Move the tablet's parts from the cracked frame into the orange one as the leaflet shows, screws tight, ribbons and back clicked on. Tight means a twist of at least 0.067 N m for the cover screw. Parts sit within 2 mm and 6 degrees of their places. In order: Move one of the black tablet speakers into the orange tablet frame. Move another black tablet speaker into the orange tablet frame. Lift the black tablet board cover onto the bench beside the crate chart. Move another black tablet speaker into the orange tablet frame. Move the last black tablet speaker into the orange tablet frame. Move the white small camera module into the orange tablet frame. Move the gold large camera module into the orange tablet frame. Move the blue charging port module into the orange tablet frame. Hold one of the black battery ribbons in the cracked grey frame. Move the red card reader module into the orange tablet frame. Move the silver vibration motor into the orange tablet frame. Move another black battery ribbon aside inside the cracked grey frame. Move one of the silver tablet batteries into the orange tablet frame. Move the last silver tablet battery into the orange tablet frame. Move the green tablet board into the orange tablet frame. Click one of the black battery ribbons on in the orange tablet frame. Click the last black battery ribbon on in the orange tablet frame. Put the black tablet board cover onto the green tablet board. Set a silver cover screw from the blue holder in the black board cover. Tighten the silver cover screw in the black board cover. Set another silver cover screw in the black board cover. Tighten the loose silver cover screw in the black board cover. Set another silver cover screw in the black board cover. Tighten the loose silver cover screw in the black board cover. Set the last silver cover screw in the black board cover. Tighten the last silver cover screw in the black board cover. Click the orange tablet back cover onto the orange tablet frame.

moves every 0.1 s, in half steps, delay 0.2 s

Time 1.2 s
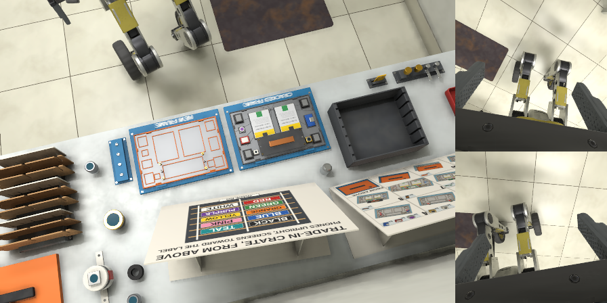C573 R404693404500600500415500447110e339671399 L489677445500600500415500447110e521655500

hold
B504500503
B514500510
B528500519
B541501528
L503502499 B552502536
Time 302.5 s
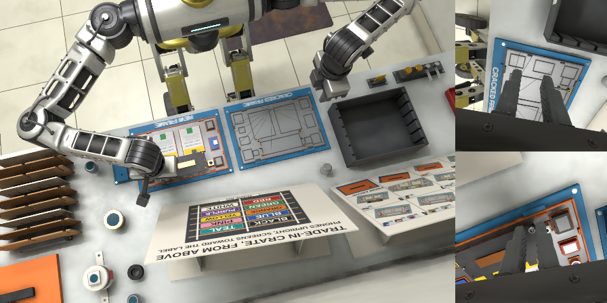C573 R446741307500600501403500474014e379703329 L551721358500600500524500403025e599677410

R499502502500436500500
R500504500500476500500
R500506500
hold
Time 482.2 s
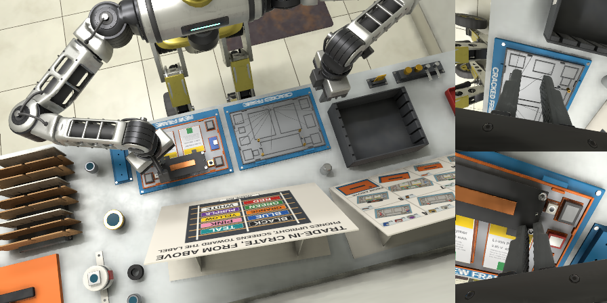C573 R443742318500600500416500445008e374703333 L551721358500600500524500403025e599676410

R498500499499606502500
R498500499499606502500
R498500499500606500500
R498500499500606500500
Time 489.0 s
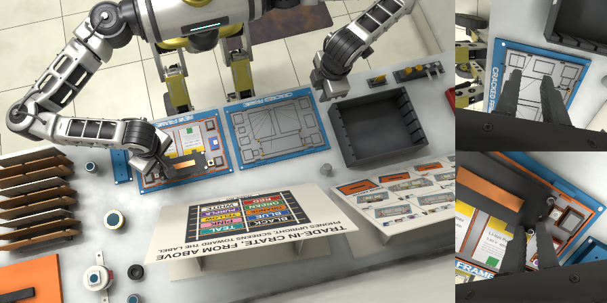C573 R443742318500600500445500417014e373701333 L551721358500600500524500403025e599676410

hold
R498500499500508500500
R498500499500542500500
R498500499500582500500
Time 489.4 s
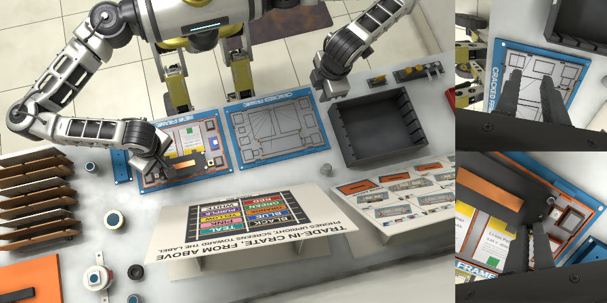C573 R443742318501600500443500418008e373701333 L551721358500600500524500403025e599676410

R498500499500602500500e500496500
R498500499502606501500
R498500499502606501500
R498500499500604500500
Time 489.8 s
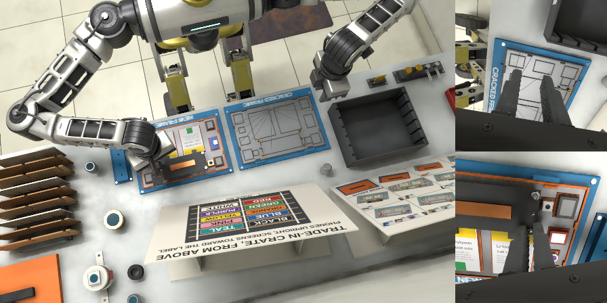C573 R443742318501600500407500462008e373701333 L551721358500600500524500403025e599676410

R498500499499604502500
R498500499499606502500
R498500499500606500500
R498500499500606500500
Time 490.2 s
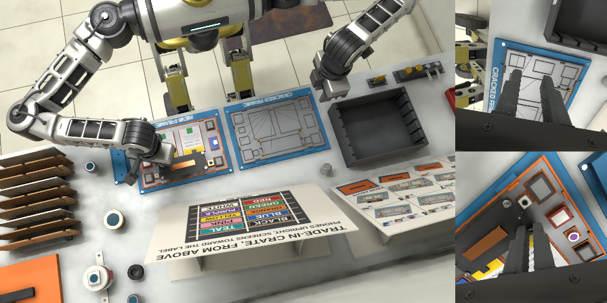C573 R443742318500600500407500538008e374701333 L551721358500600500524500403025e599676410

R498500499500606500500e497494501
R498500499500604500500
R499500497500604500500
R499500497499606502500
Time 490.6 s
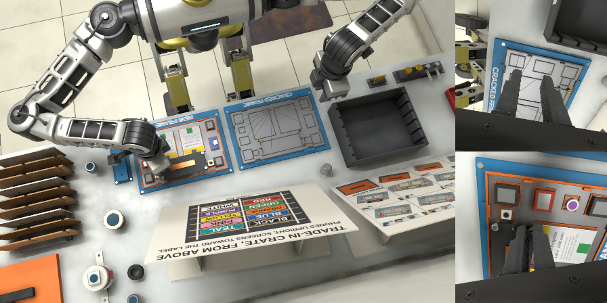C573 R443742318500600500461500592008e373701333 L551721358500600500524500403025e599676410

R499500497499606502500
R499500497500604500500
R498500499500604500500
R498500499500606500500
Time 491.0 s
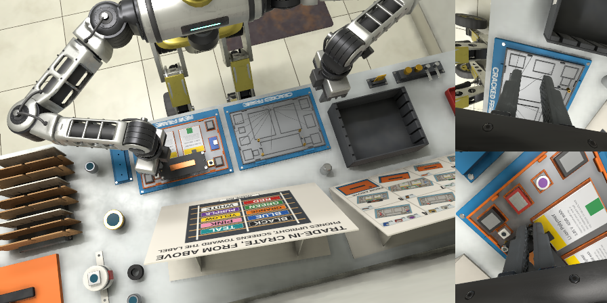C573 R443742318500600500536500593008e374702333 L551721358500600500524500403025e599676410

R498500499499606502500
R498500499499604502500
R498500499499604502500e498496499
R498500499500604500500
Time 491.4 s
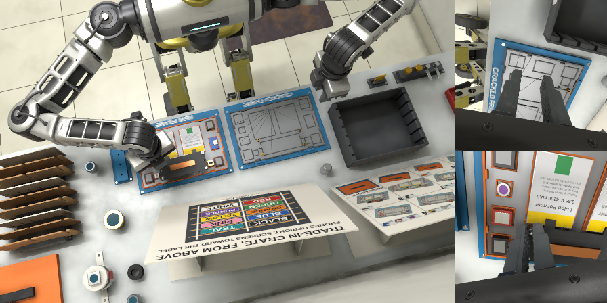C573 R443742318500600500591500541008e374703333 L551721358500600500524500403025e599676410

R498500499500606500500
R498500499500606500500
R498500499499604502500
R498500499499604502500
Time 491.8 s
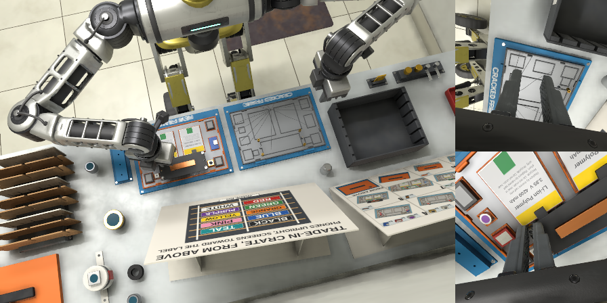C573 R443742318501600500594499465008e374702333 L551721358500600500524500403025e599676410

R498500499500604500500
R498500499500598500500
R498500499500562500500
R498500499500524500500
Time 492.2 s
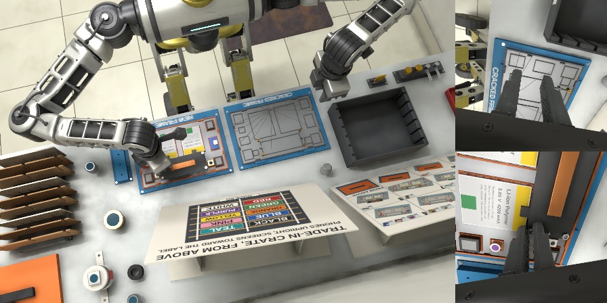C573 R443742318501600500544500410008e374703333 L551721358500600500524500403025e599676410

hold
hold
R498500499501498503514
R498500499501498503506
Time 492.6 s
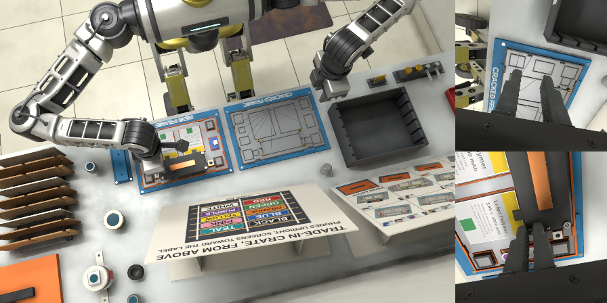C573 R443742318501600500525500403008e374703333 L551721358500600500524500403025e599676410

R498500499
hold
R500500500498492499500
R500500500500456500500e497492501
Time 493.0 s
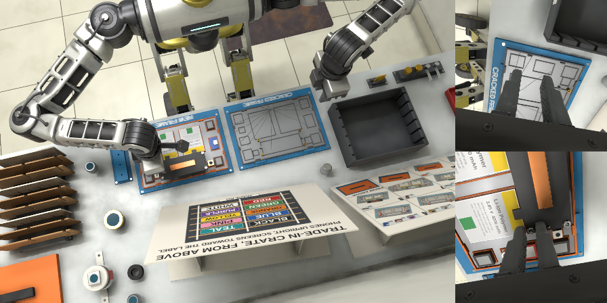C573 R443742318500600500526500403014e374703333 L551721358500600500524500403025e599676410

R500500500500418500500
R500500500500400500500
R500500500500396500500
R500500500500396500500
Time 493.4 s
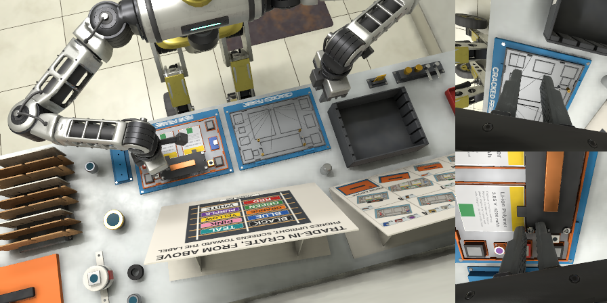C573 R443742318500600500562500421014e374702333 L551721358500600500524500403025e599676410

R500500500500396500500
R500500500500394500500
R500500500500394500500
R500500500500396500500
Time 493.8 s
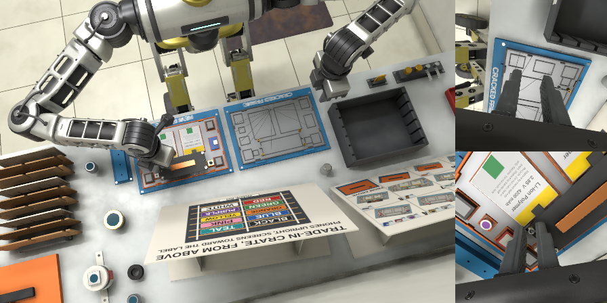C573 R442742318500600500600500497014e374702333 L551721358500600500524500403025e599676410

R500500500500396500500
R500498500500396500500
R502498501500396500500e498492499
R502500501500394500500
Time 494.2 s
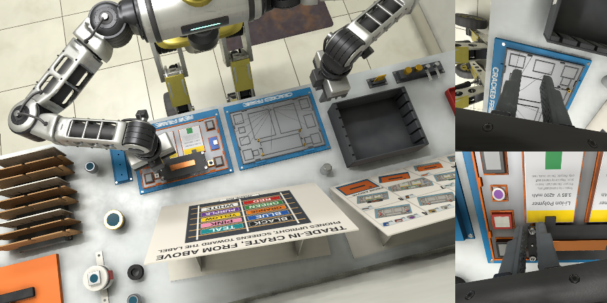C573 R442742318500600500580500560014e374702333 L551721358500600500524500403025e599676410

R500500500500394500500
R500500500500396500500
R501500498500396500500
R501500498500396500500
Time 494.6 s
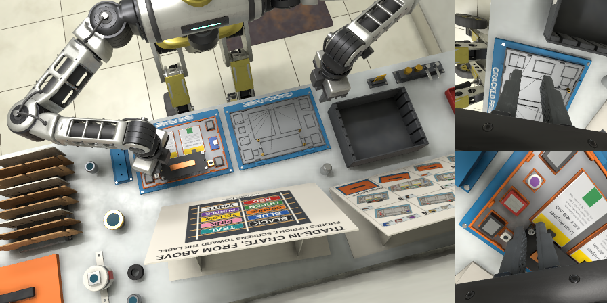C573 R443742318500600500514500599014e374701333 L551721358500600500524500403025e599676410

R500500500500396500500
R499500502500396500500
R500500500500394500500
R500500500500394500500
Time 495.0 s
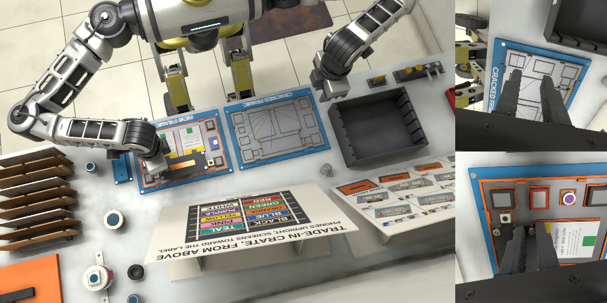C573 R443742318500600500441500581014e374702333 L551721358500600500524500403025e599676410

R500500500500396500500e500492500
R498500499500396500500
R498500499500396500500
R500502500502396501500
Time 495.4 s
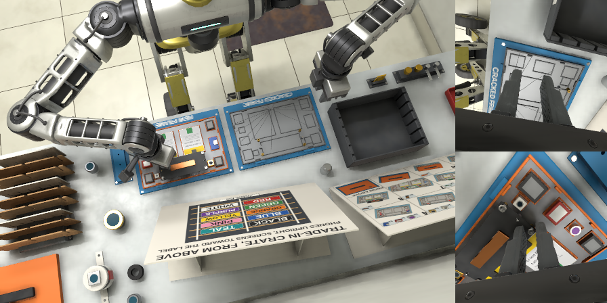C573 R443742318500600499401500517014e373701333 L551721358500600500524500403025e599676410

R500500500500396500500
R500500500500394500500
R500500500500402500500
R500500500500438500500
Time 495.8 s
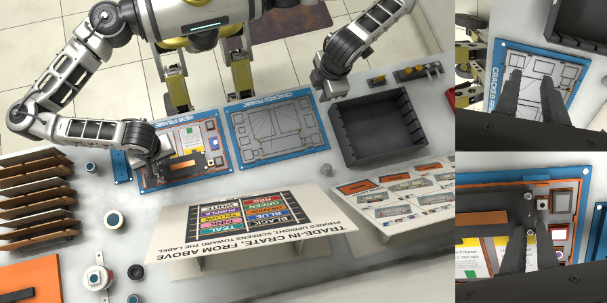C573 R443742317500600500424500435014e373701334 L551721358500600500524500403025e599676410

R500500500
hold
hold
R500500500500500500487
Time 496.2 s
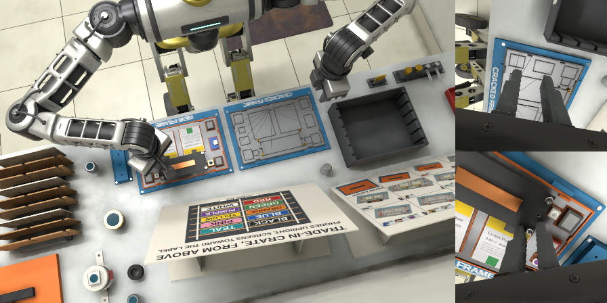C573 R443742318500600500444500417014e373701334 L551721358500600500524500403025e599676410

hold
hold
hold
R499500497499524502500
R499500497499566502500
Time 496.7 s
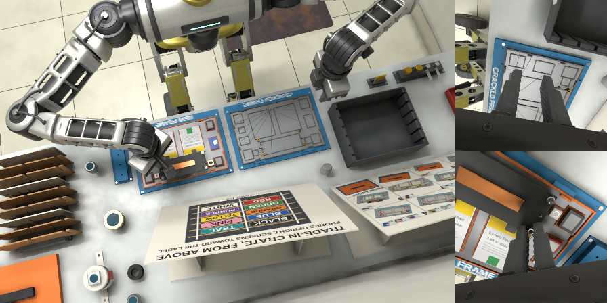C573 R443742318501600500445501417008e373701334 L551721358500600500524500403025e599676410

R499500497500594500500
R499500497498604499500e497494501
R499500497499606502500
R499500497499608502500
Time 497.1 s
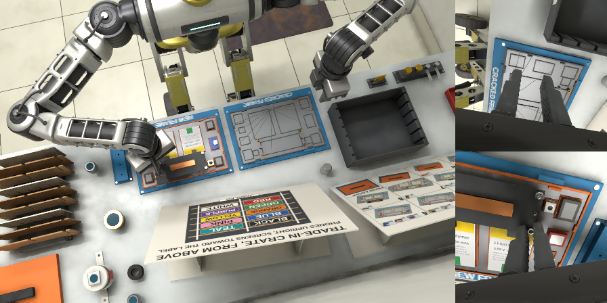C573 R443742318500600500412500453008e373701333 L551721358500600500524500403025e599676410

R499500497500608500500
R499500497498606499500
R498500499498606499500
R498500499499606502500
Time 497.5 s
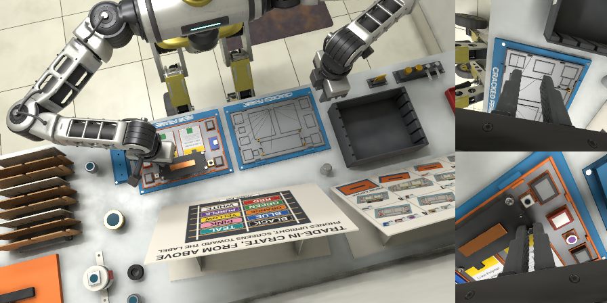C573 R443742318500600501404500528008e374701333 L551721358500600500524500403025e599676410

R498500499500606500500
R496500498500606500500
R496500498500606500500e497496501
R498500499499606502500
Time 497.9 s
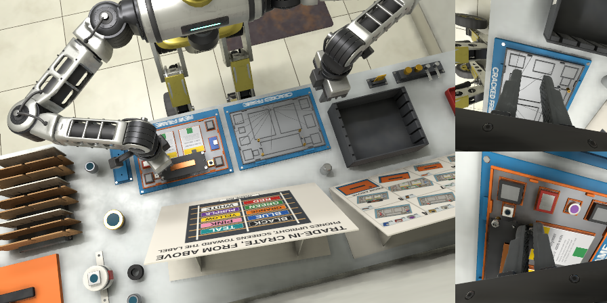C573 R443742318500600500452500587008e374702333 L551721358500600500524500403025e599676410

R498500499499606502500
R498500499499606502500
R498500499500604500500
R498500499500604500500
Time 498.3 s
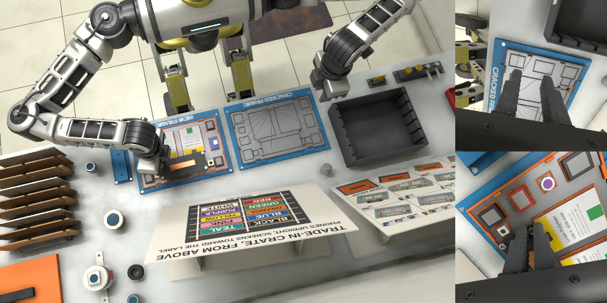C573 R443742318500600500527500596008e374702333 L551721358500600500524500403025e599676410

R498500499500606500500
R498500499500606500500
R498500499502604501500e500494500
R498500499502604501500
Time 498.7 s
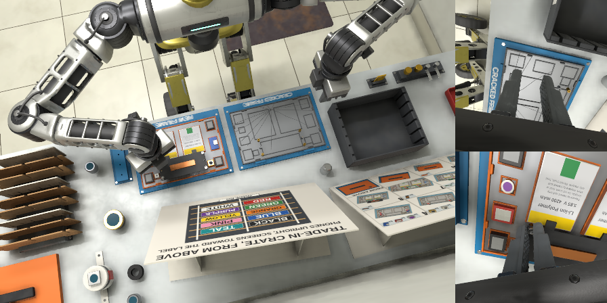C573 R443742318500600500587500549008e374703333 L551721358500600500524500403025e599676410

R498498499499606502500
R498498499499606502500
R498498499500590500500
R500500500500478500500
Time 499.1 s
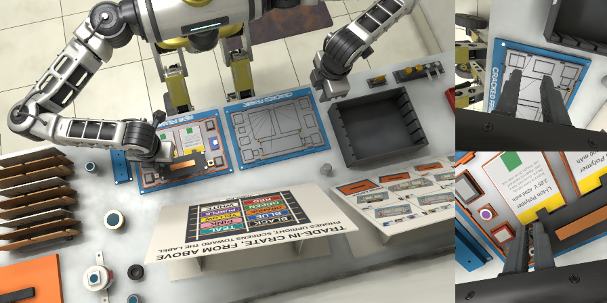C573 R443742318500600500597500475008e374702333 L551721358500600500524500403025e599676410

L500500500
hold
hold
hold
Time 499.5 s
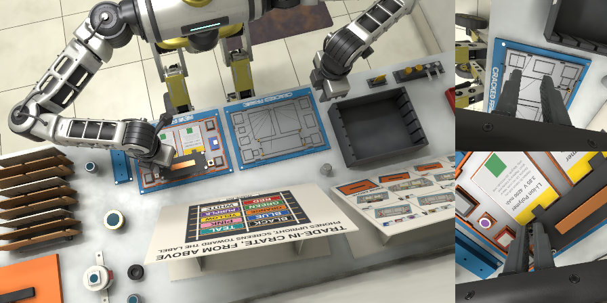C573 R443742318500600500597500474007e374702333 L551721358500600500524500403025e599676410

R499500502500512500500
R499500502500526500500
R501500503500530500500
R500500500500530500500
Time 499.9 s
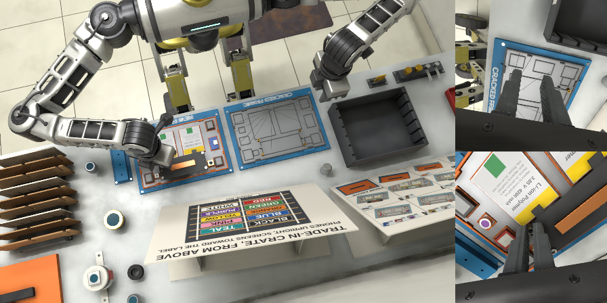C573 R443742318500600500594500466007e374702333 L551721358500600500524500403025e599676410

R500498500502532501500
R500500500502530501500
R500500500500522500500
R500500500500516500500
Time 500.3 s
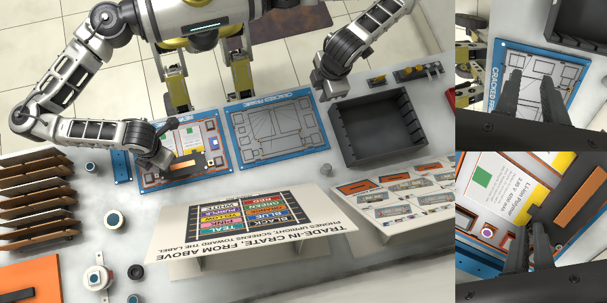C573 R443742318500600500584500446008e374703333 L551721358500600500524500403025e599676410

R500500500500496500500
hold
hold
hold
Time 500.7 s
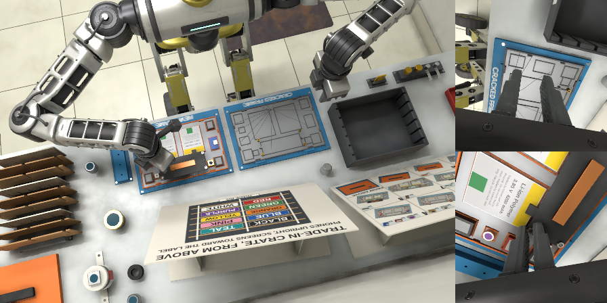C573 R443742318500600500583500444007e374703333 L551721358500600500524500403025e599676410

hold
R500500500500500500514
R500500500500500500508
hold
hold
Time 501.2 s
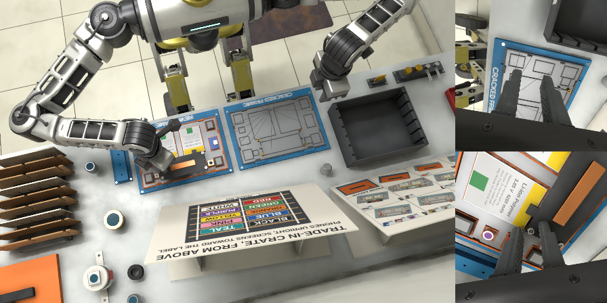C573 R443742318500600500583500444015e374703333 L551721358500600500524500403025e599676410

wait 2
R500496500
R500494500500496500500
R500490500500474500500
R500488500500446500500
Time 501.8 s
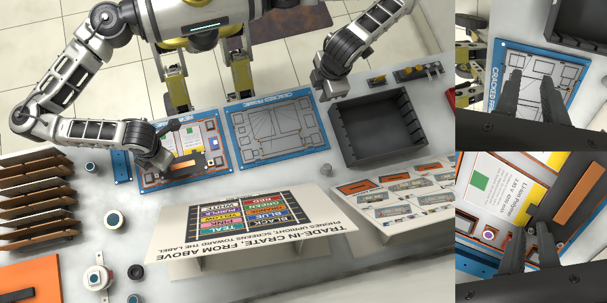C573 R443741318500600500584500445015e374702333 L551721358500600500524500403025e599676410

R501490498500418500500
R501496498500398500500
R500498496500388500500
R501500494500386500500
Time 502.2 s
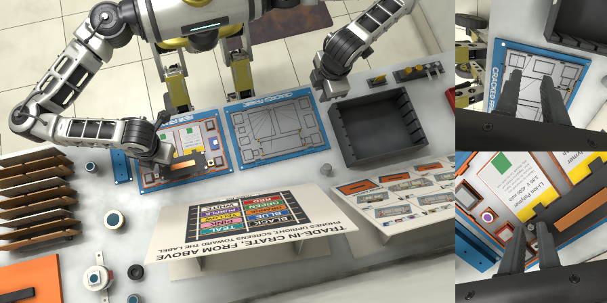C573 R443740317500600500600500498015e375702333 L551721358500600500524500403025e599676410

R501500492500386500500
R502500490500386500500
R503500488500386500500
R504500486500386500500e504492495
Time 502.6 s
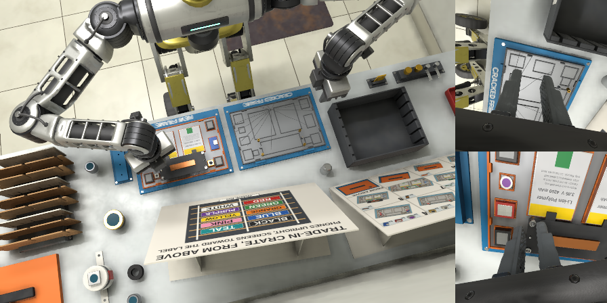C573 R443740316500600500568500573015e375702332 L551721358500600500524500403025e599676410

R503500484500386500500
R504500482500386500500
R505500483500386500500
R505500485500384500500
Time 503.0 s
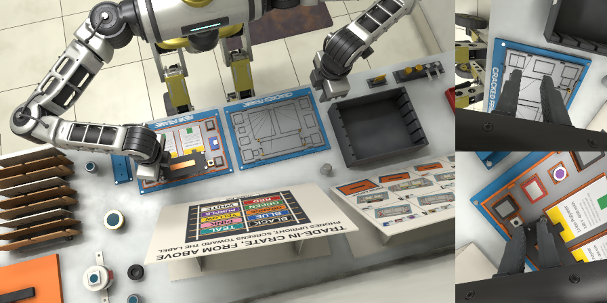C573 R444740312500600500480500598015e376701331 L551721358500600500524500403025e599676410

R504500486500384500500
R504502486500386500500
R503500488500386500500
R502500490500386500500
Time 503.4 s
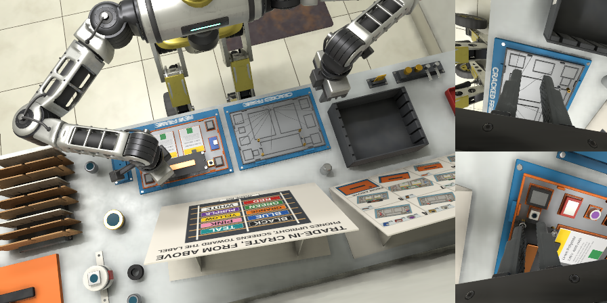C573 R445740309500600500419500558015e378701330 L551721358500600500524500403025e599676410

R501500492500386500500
R502500495500390500500
R501502498500406500500
R499504502500430500500e497494501
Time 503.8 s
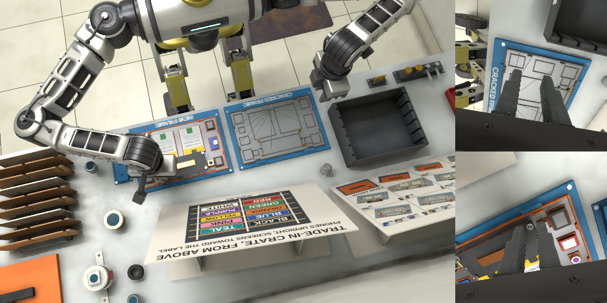C573 R445740307500600500402500479015e379701330 L551721358500600500524500403025e599676410

R499506502500462500500
R500502500500486500500
R500502500
hold
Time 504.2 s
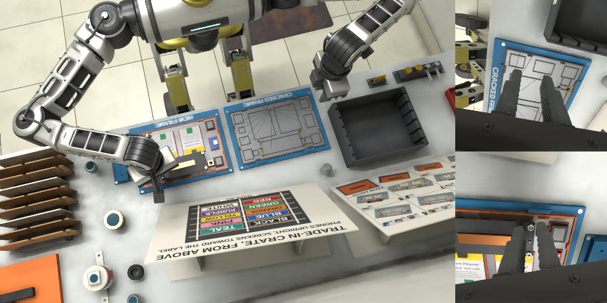C573 R445740308500600500415500448015e378701330 L551721358500600500524500403025e599676410

hold
R500502500
R500504500
R500506500
R500506500
R500506500
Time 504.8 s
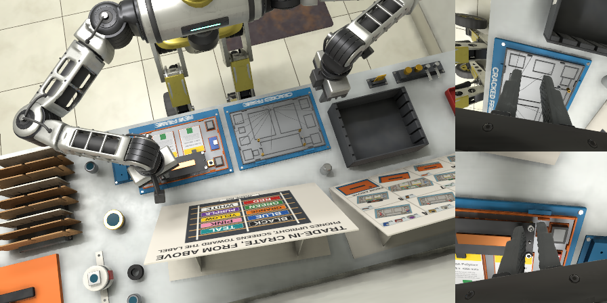C573 R445741308500600500415500448015e378701330 L551721358500600500524500403025e599676410

hold
hold
R500500500500500500485
hold
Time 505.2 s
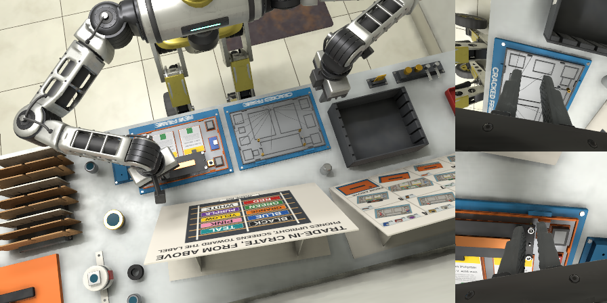C573 R445742308500600500415500448015e378701330 L551721358500600500524500403025e599676410

hold
hold
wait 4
R501500498500514500500
R501500498500528500500
